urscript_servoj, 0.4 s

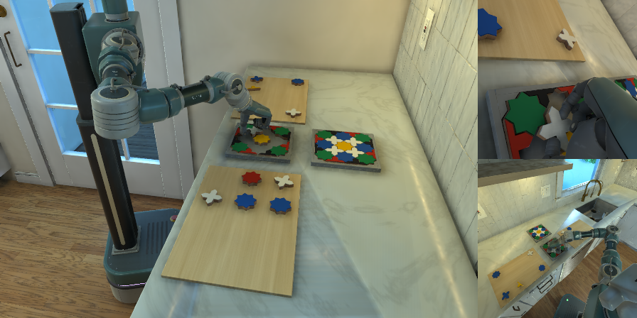R joints 72 89 -79 124 77 -49 14, 448 -281 21, 0 -1 -100, 90 43 0, 15, tips 18 25 106, 17 67 107, 6 44 66, -10 41 59, -21 41 53. Torso joints 668. Base. Camera 246 -1253 610, 12 81 -57, 99 -16 -1
servoj([1.2589, 1.5469, -1.3736, 2.1713, 1.3399, -0.8502, 0.2500])
rq_move(215)
set_thumb([0.018, 0.025, 0.106])
set_index([0.017, 0.067, 0.107])
set_middle([0.006, 0.044, 0.066])
set_ring([-0.010, 0.041, 0.059])
set_little([-0.021, 0.041, 0.053])
set_torso([0.668])
set_base([0.000, 0.000, 0.0000])

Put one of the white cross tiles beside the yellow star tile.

servoj([1.2375, 1.5419, -1.3872, 2.1645, 1.3141, -0.8222, 0.2564])
rq_move(218)
set_thumb([0.018, 0.026, 0.105])
set_index([0.018, 0.065, 0.106])
set_ring([-0.010, 0.042, 0.059])
set_little([-0.021, 0.041, 0.054])
set_base([0.000, 0.000, 0.0003])
